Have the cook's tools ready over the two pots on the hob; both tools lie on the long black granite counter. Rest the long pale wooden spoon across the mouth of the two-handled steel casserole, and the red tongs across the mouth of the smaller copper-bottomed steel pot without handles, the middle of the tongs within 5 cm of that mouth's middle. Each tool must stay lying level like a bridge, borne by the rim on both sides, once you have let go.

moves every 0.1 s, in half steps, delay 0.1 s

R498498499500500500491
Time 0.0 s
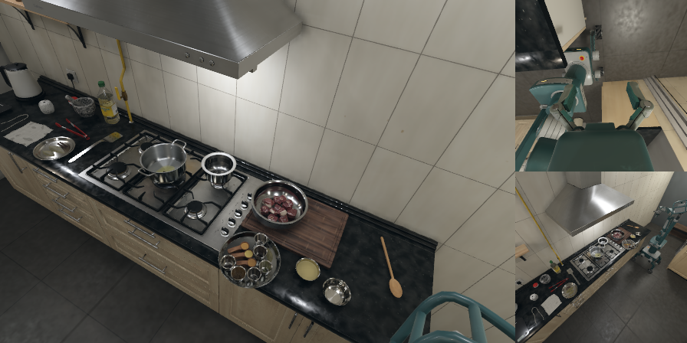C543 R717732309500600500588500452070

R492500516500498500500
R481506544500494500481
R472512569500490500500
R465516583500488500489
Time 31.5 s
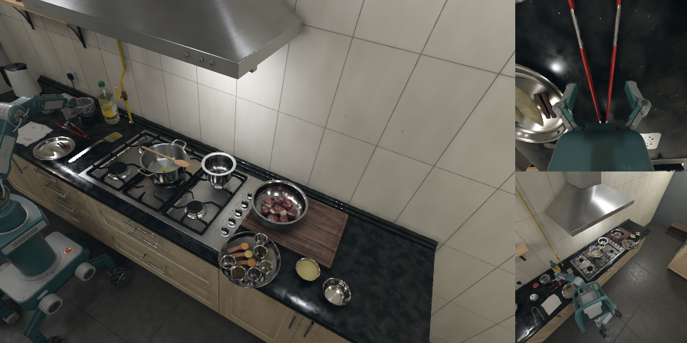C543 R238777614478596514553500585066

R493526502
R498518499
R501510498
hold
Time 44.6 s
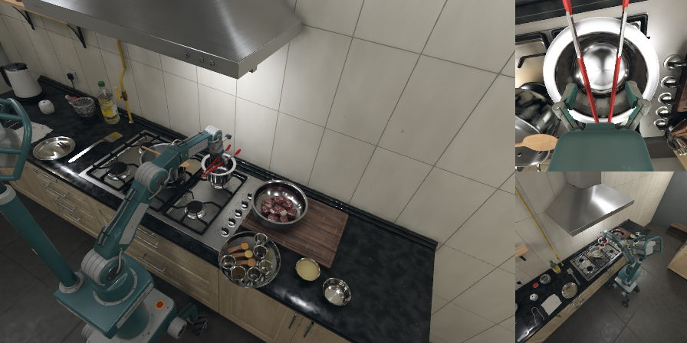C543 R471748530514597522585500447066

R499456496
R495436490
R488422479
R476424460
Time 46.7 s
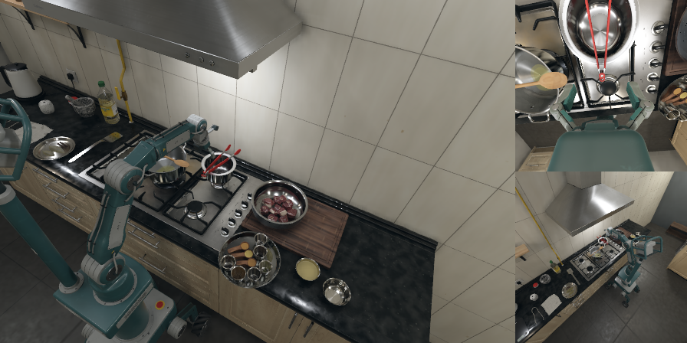C543 R458720509514597522585500447070

done
